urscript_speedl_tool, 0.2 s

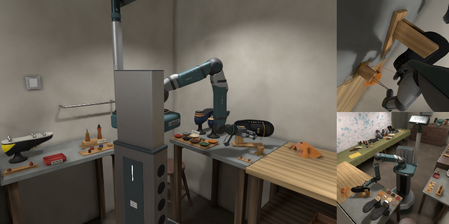R 530 394 1218, 86 19 -48, 48 5 88, 18, tips 17 24 106, 17 70 107, 6 43 74. Base. Camera 495, 0 19 98, 100 0 0

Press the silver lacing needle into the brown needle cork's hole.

speedl(in_tool([-0.050, -0.020, -0.075, 0.00, 0.28, -0.02]), a=5)
rq_move(206)
set_thumb([0.000, 0.000, 0.000])
set_index([0.000, 0.000, 0.000])
set_middle([0.000, 0.000, 0.000])
set_base([0.000, 0.000, 0.00])
